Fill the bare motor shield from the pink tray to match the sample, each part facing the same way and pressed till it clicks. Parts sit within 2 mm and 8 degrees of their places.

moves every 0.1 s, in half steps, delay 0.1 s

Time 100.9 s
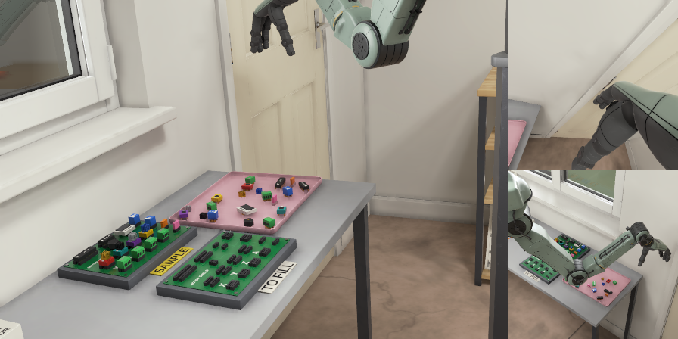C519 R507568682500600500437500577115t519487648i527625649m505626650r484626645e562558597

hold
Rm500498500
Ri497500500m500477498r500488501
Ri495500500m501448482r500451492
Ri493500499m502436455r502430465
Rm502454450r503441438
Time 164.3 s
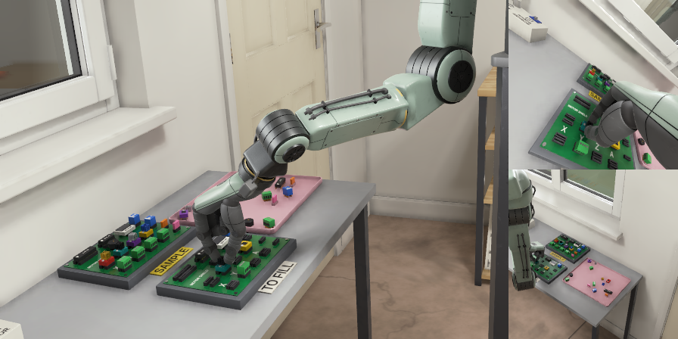C519 R474633513496600502414496551000t520543648i522570650m508554576r487551567e579565541

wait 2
R500504500t501507498i501493498
R500502500t500502499i500498499
R502500500t500499500i500501500
R502498500
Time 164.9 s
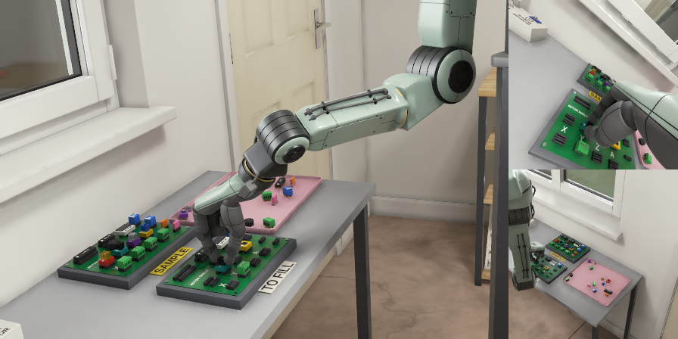C519 R474633513496600502414496551001t519542648i521570650m508554576r487551567e579565541

R500490504t500499500
R499482512500502500500
R496474540500508500500t500498500i499502500
R492472574500512500500t500494500i499506500m500500502r500499502
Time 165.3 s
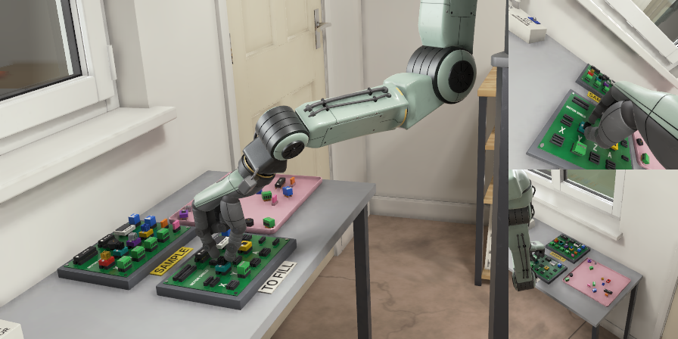C519 R474630515496600502415496552003t519540648i522571650m508554576r487551567e580565542

R489480604500516500500t500492500i499509500m500499506r500499506
R486490621500518500500m500497507r500497508
R485496627502520500500i499505500m500499508r500498508
R485500627502522500500m500501505r500499506
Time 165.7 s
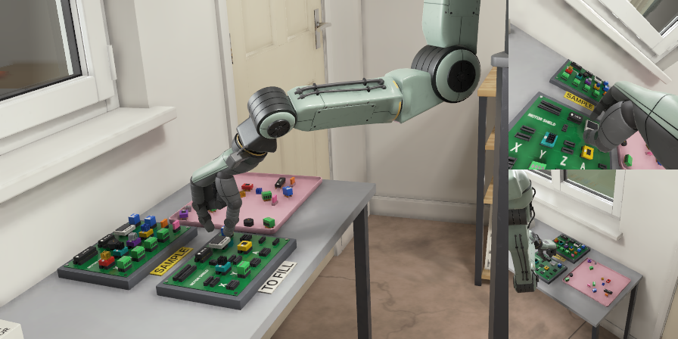C519 R471627539497600502422497563013t519533648i521579650m508552582r487549574e582566544

R485500627502522500500t500499501m500501505
R485500629502520500500r500500502
R485500629502520500500
R485502629502520500500m499500502
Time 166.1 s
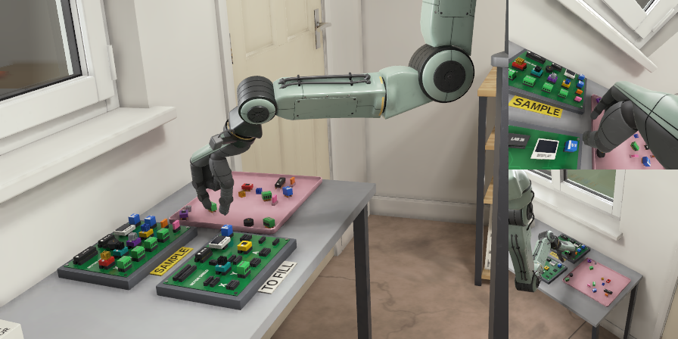C519 R468627567498600502433498574016t519532649i520581650m508552588r487548579e578565546

R486510623502520500500
R486518615502520502500
R489526590504516500500
R493528560504510500500
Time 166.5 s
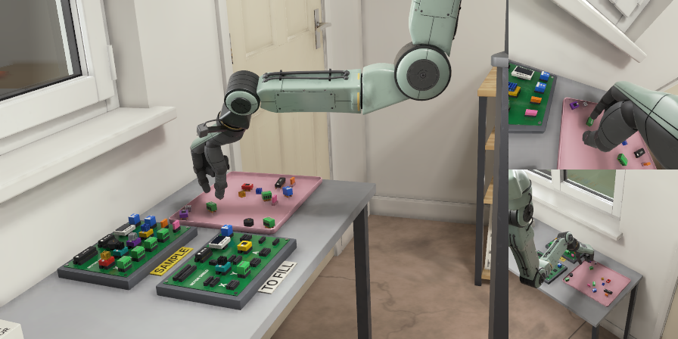C519 R466630593498600501444498583016t519532649i520581650m508552589r487548579e570564550

R496520532
R497514510
R500508502
R500504500
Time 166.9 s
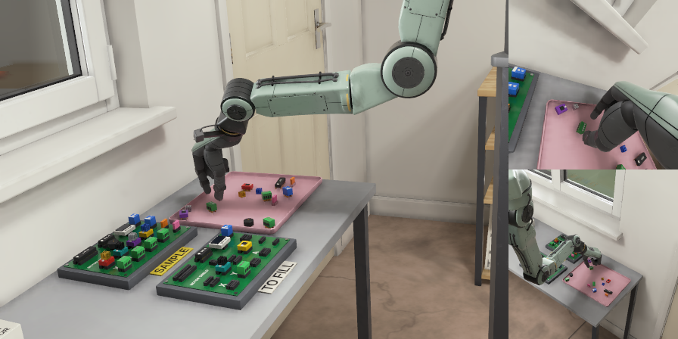C519 R465634599498600503447497584016t519532649i520581650m508552589r487548579e568563551

R500502500500502500500
hold
hold
hold
